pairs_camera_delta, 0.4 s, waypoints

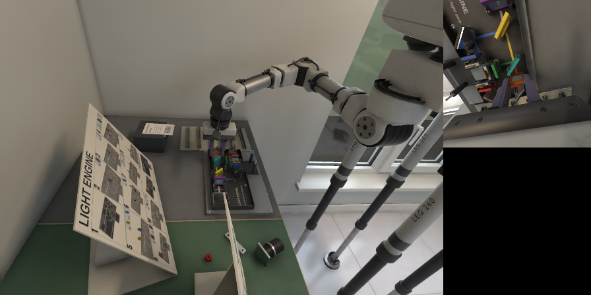R -18 19 855, -10 79 60, -99 -2 -13, 29. Base. Camera 1389, 10 -79 -60

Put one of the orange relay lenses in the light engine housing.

position x=-1 y=+2 z=+2 rotation rx=-0.1 ry=+0.2 rz=+0.1 grip=-29 | base forward=+0 left=+0 turn_left=+0.0
